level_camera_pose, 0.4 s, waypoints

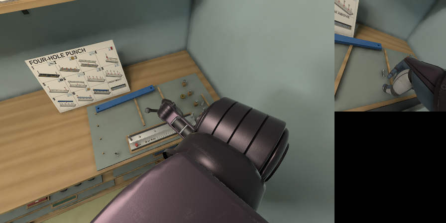R -27 680 393, -20 98 4, 22 0 98, 8, tips 13 24 104, 13 53 105, 5 36 61, -8 34 55, -18 33 50. Base. Head -48 60. Camera 761, 0 87 50, 100 0 0
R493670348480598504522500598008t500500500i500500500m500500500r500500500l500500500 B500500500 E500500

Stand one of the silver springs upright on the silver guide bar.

R493670353475596514549500587004t500502500i500499500l500500501 E501500
